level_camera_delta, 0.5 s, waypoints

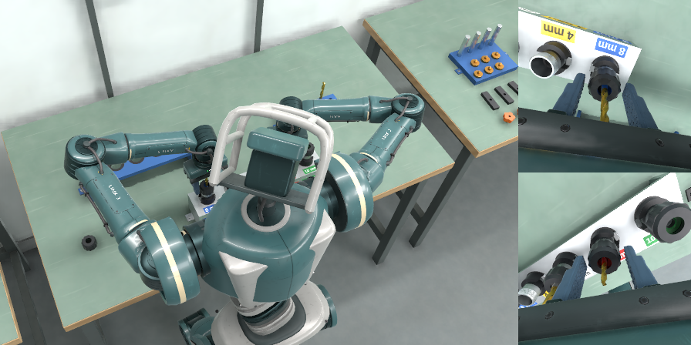R 151 1368 999, -1 100 0, 99 1 13, 52. L -69 1367 890, 1 100 0, -87 0 -49, 52. Base. Camera 2307, 5 82 57, 100 -6 0

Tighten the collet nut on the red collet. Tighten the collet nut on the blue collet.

R500500500501372500500 L500500500499372500500 B500500500
